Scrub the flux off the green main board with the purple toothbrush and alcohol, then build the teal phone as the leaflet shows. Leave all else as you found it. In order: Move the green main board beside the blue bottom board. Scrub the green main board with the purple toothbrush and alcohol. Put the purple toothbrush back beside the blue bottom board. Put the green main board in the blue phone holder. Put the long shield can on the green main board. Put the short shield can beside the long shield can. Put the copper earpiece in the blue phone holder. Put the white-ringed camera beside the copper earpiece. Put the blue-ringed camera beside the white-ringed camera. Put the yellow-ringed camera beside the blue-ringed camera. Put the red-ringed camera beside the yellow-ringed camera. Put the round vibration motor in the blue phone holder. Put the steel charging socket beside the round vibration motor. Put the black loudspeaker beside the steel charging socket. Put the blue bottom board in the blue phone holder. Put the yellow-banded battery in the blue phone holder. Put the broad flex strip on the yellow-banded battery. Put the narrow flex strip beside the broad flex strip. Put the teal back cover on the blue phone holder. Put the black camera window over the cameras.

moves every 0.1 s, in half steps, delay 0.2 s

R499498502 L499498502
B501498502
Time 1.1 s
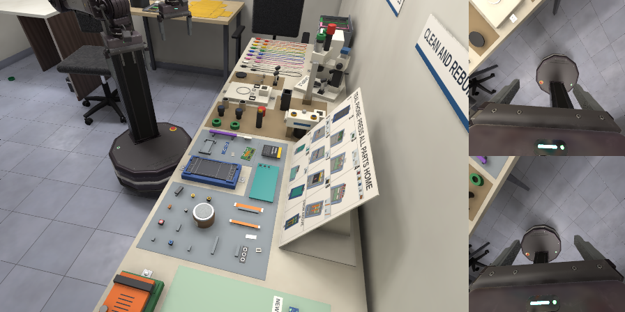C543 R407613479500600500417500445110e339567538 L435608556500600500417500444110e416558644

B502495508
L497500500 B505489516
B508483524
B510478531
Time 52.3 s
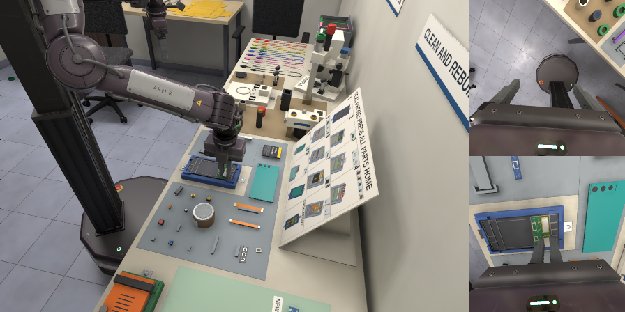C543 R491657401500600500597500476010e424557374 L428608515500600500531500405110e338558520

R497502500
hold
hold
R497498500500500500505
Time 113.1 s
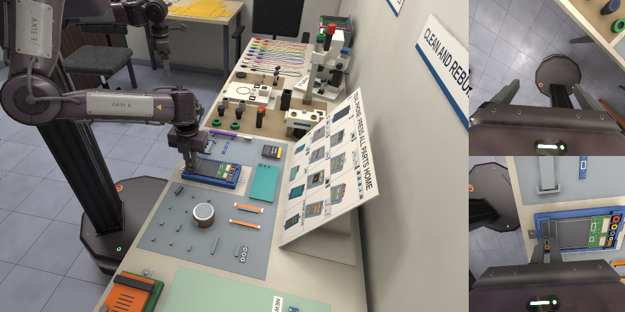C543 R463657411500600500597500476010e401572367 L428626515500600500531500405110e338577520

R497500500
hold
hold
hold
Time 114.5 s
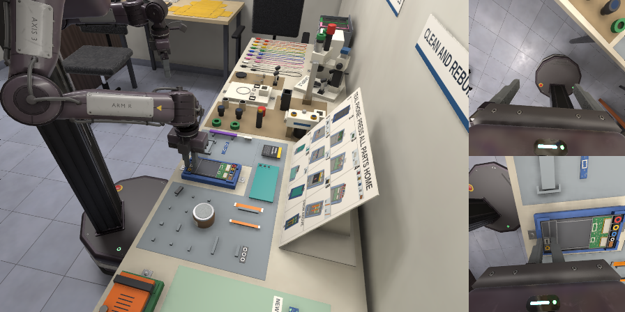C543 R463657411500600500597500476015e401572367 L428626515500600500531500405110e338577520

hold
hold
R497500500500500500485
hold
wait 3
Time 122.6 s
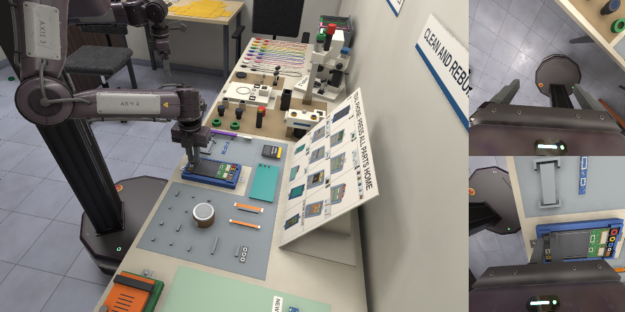C543 R465657417500600500597500476012e404575371 L428626515500600500531500405110e338577520

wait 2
R497496500
R497490500
R500490500
hold
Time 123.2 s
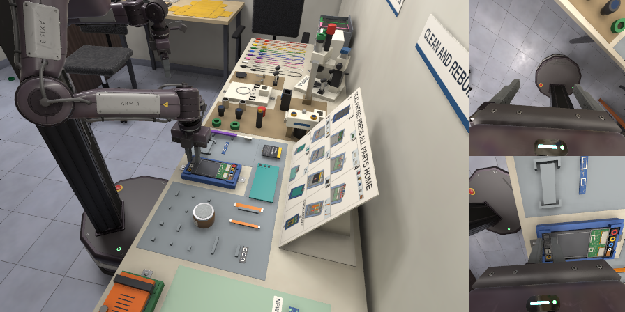C543 R465657417500600500597500476017e404575371 L428626515500600500531500405110e338577520

R502498501
hold
R498500499500500500483
R497500500
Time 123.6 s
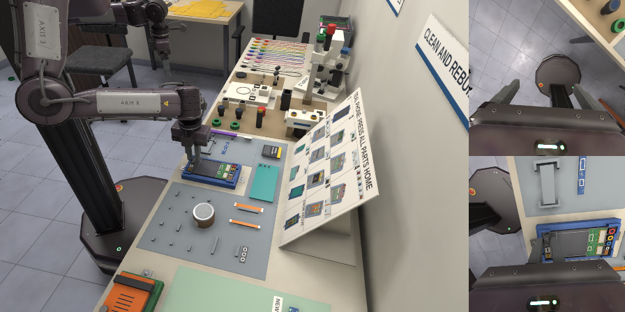C543 R465656417500600500597500476017e404575372 L428626515500600500531500405110e338577520

hold
hold
hold
hold
R498500499
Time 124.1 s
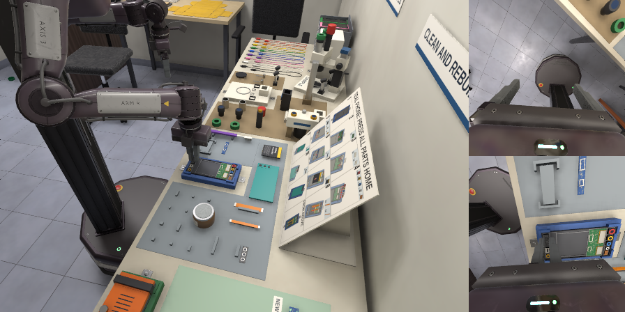C543 R465656417500600500597500476001e404575372 L428626515500600500531500405110e338577520

R498504499
R497508500
R499510502
R499512502
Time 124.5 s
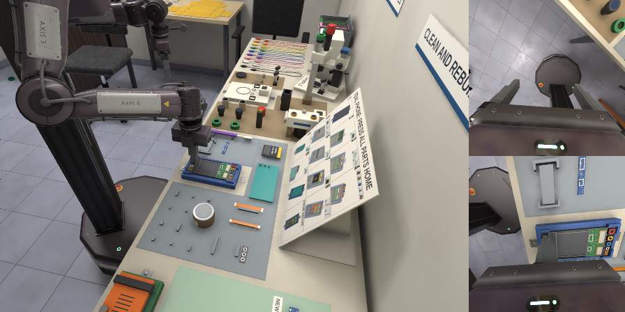C543 R465657417500600500597500476000e404575371 L428626515500600500531500405110e338577520

R497518500
R497522500
R497524500
R497526500
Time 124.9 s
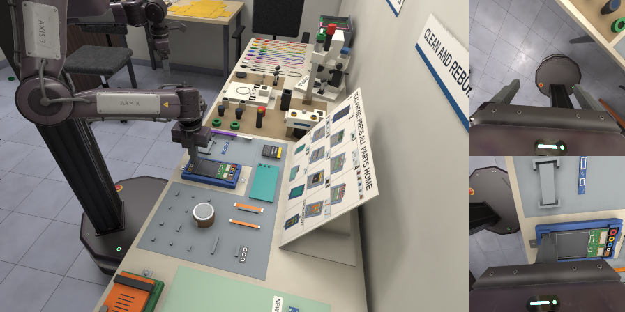C543 R465657417500600500597500476000e404575371 L428626515500600500531500405110e338577520

hold
hold
hold
R499508502e494504505
R504490505502500501522
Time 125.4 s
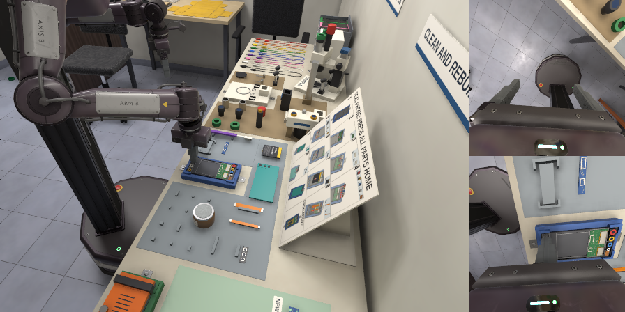C543 R465657417501600500597499476000e404575371 L428626515500600500531500405110e338577520

R524482524
R547482544
R560494559
R566504561500498500500
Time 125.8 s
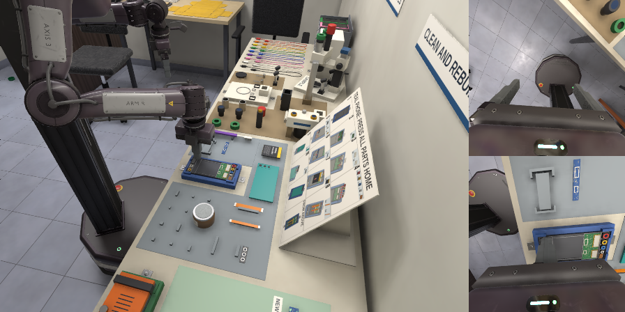C543 R469655420500600500597500476000e405577374 L429626515500600500531500405110e338577520

R565508560
R561510555
R545516543
R528522526
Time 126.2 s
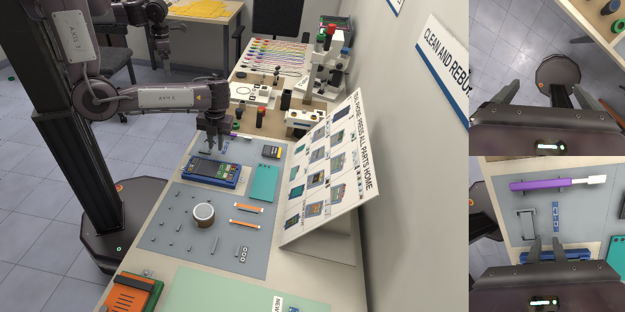C543 R485657435500600500597500477022e423582389 L429626515500600500531500405110e338577520

R510516513
hold
hold
hold
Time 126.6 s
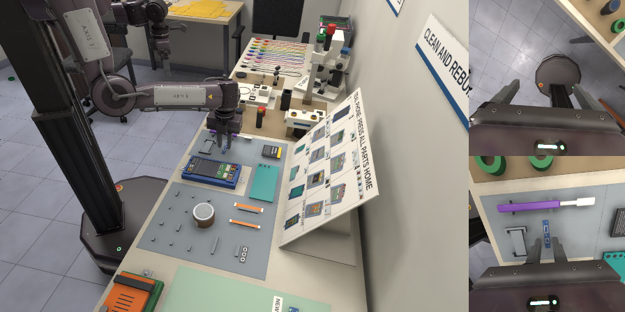C543 R489660438500600500597500477022e427582391 L428626515500600500531500405110e338577520

hold
hold
R500510500
R500520500500500500497
R498516499
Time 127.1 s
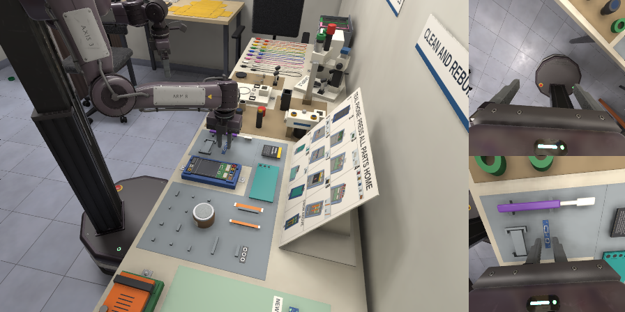C543 R489661438500600500597500477022e427582391 L428626515500600500531500405110e338577520

R498508499
hold
hold
R497500500498500499497
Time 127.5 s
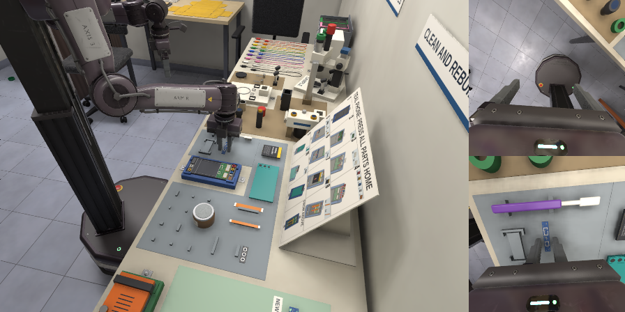C543 R490664438500600500597500477020e428581390 L428626515500600500531500405110e338577520

hold
R497500500500500500497
hold
R500500500500500500497
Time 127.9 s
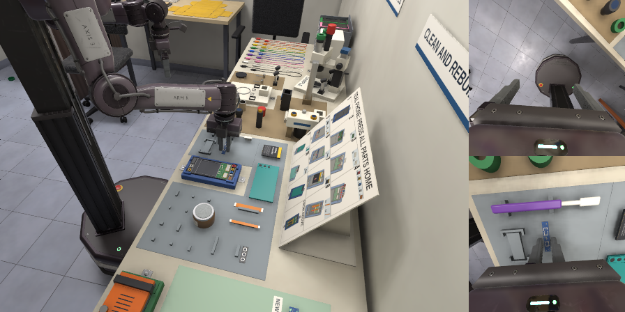C543 R489664438500600500597500477013e428581390 L428626515500600500531500405110e338577520

hold
hold
R498478499
R492460491
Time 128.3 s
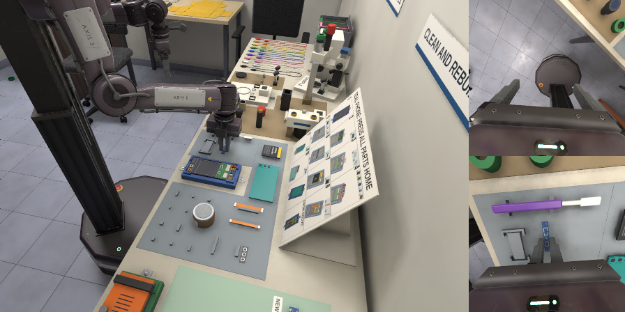C543 R489664438500600500597500477012e428581390 L428626515500600500531500405110e338577520

R471460465
R451472439
R439480425
R437486421500502500500
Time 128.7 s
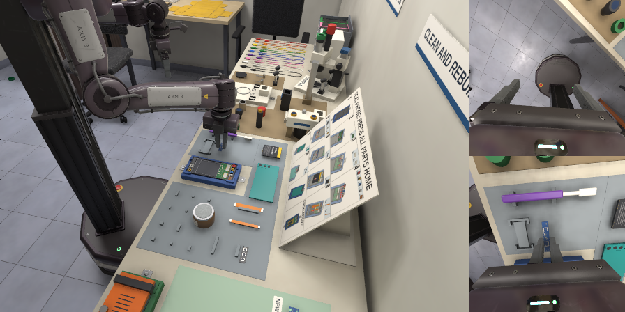C543 R486657433500600500597500477012e424582389 L429626515500600500531500405110e338577520

R439490422e437478444
R444494429e440474446
R456504446e454472455
R470514464
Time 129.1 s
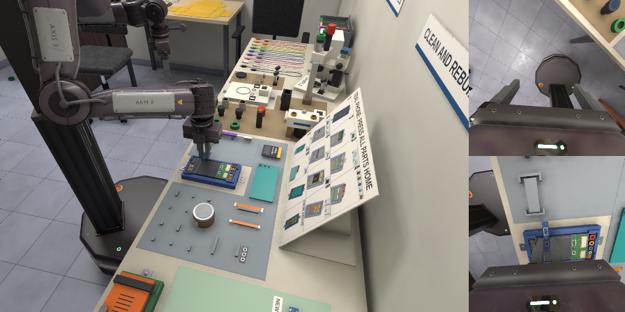C543 R472654416500600500597500476012e410579377 L428626515500600500531500405110e338577520

R483512482
hold
R497500500
hold
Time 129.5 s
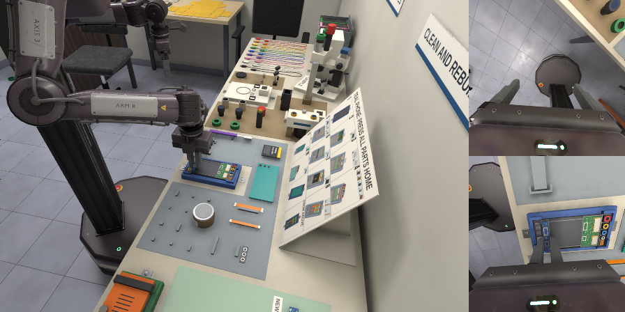C543 R467656409500600500597500476012e403574369 L428626515500600500531500405110e338577520

hold
R497502500
R499504502
R499504502
R500504500
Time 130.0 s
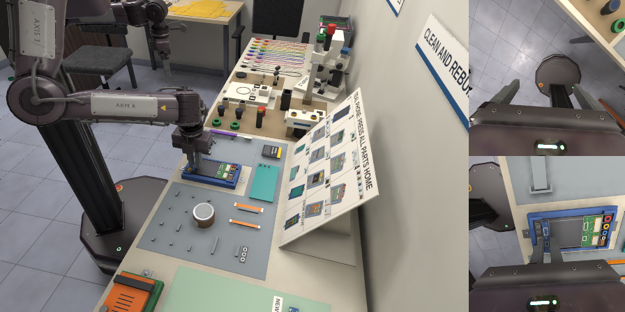C543 R467657410500600500597500476012e402573369 L428626515500600500531500405110e338577520

hold
hold
hold
hold
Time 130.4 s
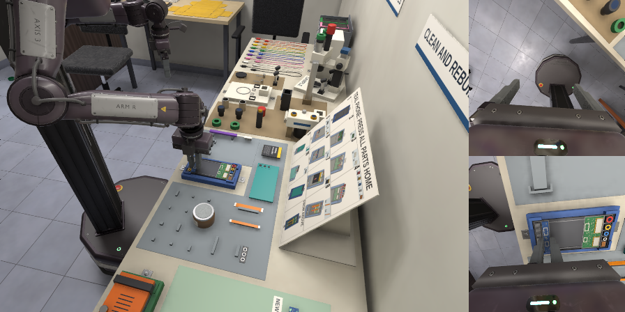C543 R467658410500600500597500476012e403573369 L428626515500600500531500405110e338577520

R497500500500500500505
hold
hold
hold
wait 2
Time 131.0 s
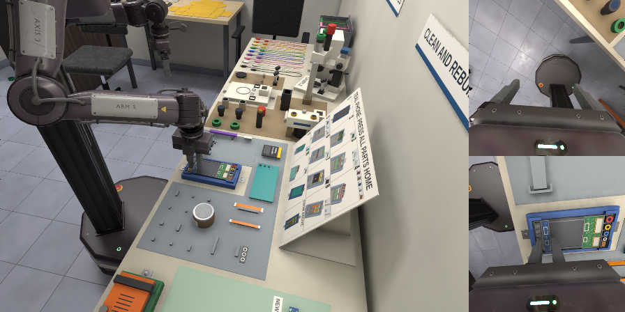C543 R467658409500600500597500476017e403573369 L428626515500600500531500405110e338577520

R497496500
R499492502
R508494509
R513498515
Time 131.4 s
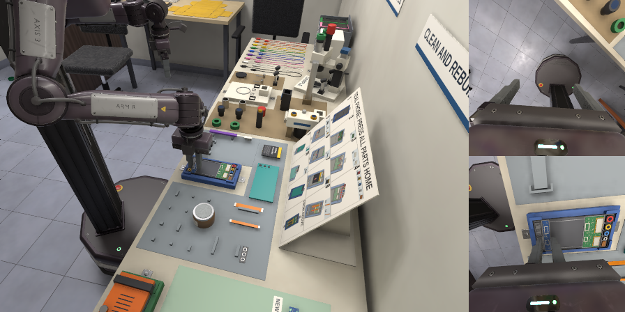C543 R467657409500600500597500476017e403573369 L428626515500600500531500405110e338577520

R509500512
hold
R497498500
R497498500500500500483
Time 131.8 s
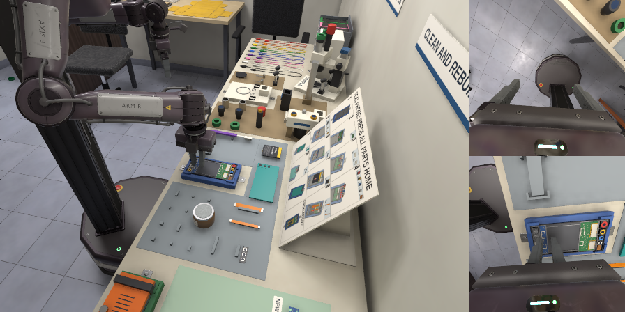C543 R469657412500600500597500476017e405575371 L428626515500600500531500405110e338577520

hold
hold
hold
hold
hold
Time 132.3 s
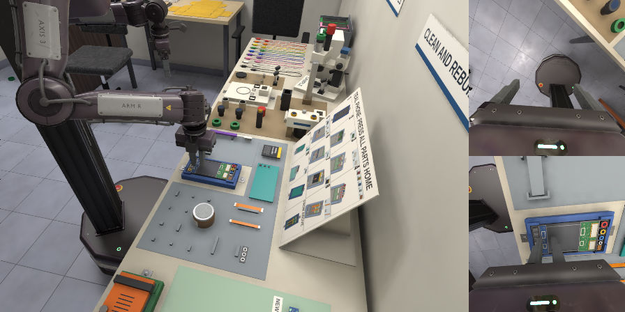C543 R469657412500600500597500476013e405575371 L428626515500600500531500405110e338577520

hold
R497502500
R497506500
R497508500
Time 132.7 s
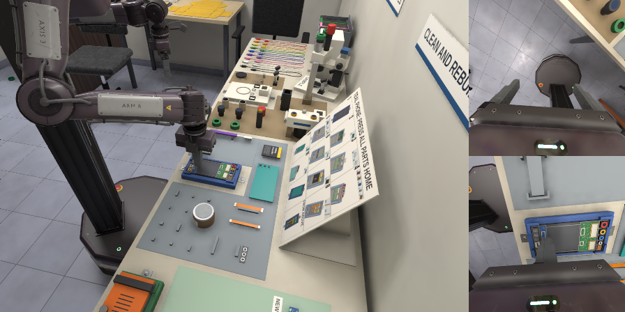C543 R469657412500600500597500476000e405575371 L428626515500600500531500405110e338577520

R497506500
hold
hold
R509486505500508500540
